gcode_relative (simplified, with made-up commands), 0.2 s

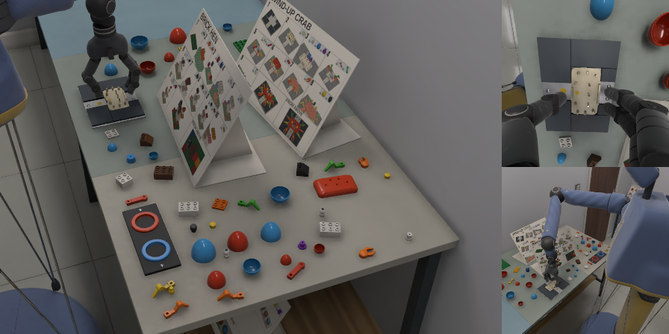R 540 69 852, 0 -2 -100, 90 -44 1, 65, tips 0 -45 177, 15 43 178, -15 43 178. Base. Camera -406 -1341 1999, 55 51 -66, 68 -73 1

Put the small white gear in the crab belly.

G91 G1 X-0.6 Y-1.1 Z5.7 A0.0 B0.0 C0.0 S41.3
M100 (thumb) 0.0 8.9 0.0
M100 (index) 0.0 -8.9 0.0
M100 (middle) 0.0 -8.9 0.0
